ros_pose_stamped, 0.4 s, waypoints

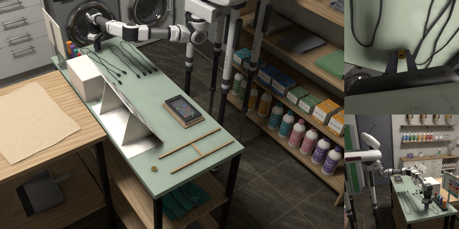R 556 -536 18, -2 0 -100, 90 43 -1, 22. Base. Camera 1572 1233 1287, -51 -54 -68, -74 68 2
pose: {position: {x: 0.5562, y: -0.5361, z: 0.0182}, orientation: {x: -0.535, y: -0.845, z: 0.002, w: 0.007}}
gripper: {position: 0.0223}
base: {forward: 0.0000, left: 0.0000, turn_left: 0.000}

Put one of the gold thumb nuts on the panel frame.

pose: {position: {x: 0.5551, y: -0.4992, z: 0.0734}, orientation: {x: -0.507, y: -0.862, z: 0.003, w: 0.007}}
gripper: {position: 0.0000}
base: {forward: 0.0001, left: 0.0002, turn_left: 0.000}
